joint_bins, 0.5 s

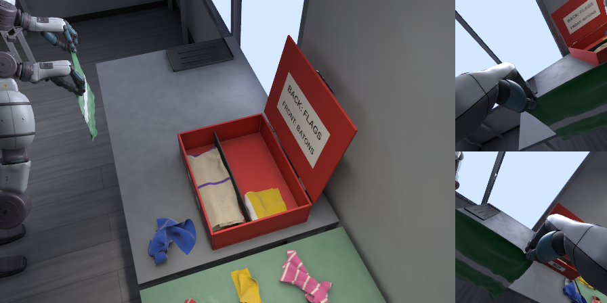R joints 77 31 -34 133 20 -105 47, 690 -111 297, 34 1 -94, 94 0 34, 0, tips 21 51 154, 30 66 156, 6 62 155. L joints 128 54 -93 132 40 -80 83, 694 134 299, 33 1 -94, -94 0 -33, 0, tips 21 -50 154, 30 -63 155, 6 -62 156. Torso joints 407. Base. Camera 844 -1278 1254, 21 59 -78, 94 -33 0

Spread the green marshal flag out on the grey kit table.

113 127 123 104 129 144 125 0 128 128 128 128 128 128 128 128 128 110 120 118 104 130 144 121 0 128 128 128 128 128 128 128 128 128 129 128 128 128
